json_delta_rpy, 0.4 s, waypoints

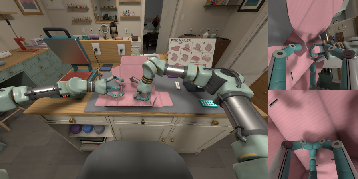R 511 -29 873, -1 20 -98, 52 -83 -17, 0, tips 0 -9 129, 7 2 131, -6 2 130. L 533 93 956, 37 -87 -31, 29 -21 93, 74, tips 0 45 147, 39 -22 147, -39 -23 147. Base. Head 1 41. Camera 107 3 1309, 75 1 -66, 2 -100 0

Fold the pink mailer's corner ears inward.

{"right": {"position": {"x": 0.0, "y": 0.0, "z": -11.8}, "rotation": {"roll": 0.4, "pitch": 0.2, "yaw": 0.0}, "thumb": {"thumb_x": 0.0, "thumb_y": -0.2, "thumb_z": 1.7}, "index": {"index_x": -1.4, "index_y": -1.1, "index_z": -0.4}, "middle": {"middle_x": 2.0, "middle_y": 3.1, "middle_z": 0.5}}, "left": {"position": {"x": 3.7, "y": 3.1, "z": -0.9}, "rotation": {"roll": 0.0, "pitch": 0.1, "yaw": -0.1}, "grip": 0.51, "thumb": {"thumb_x": 0.0, "thumb_y": 0.2, "thumb_z": 0.0}, "index": {"index_x": -3.3, "index_y": 1.6, "index_z": -1.0}, "middle": {"middle_x": -0.3, "middle_y": -0.3, "middle_z": 0.0}}, "base": {"forward": -0.1, "left": -0.1, "turn_left": 0.0}}
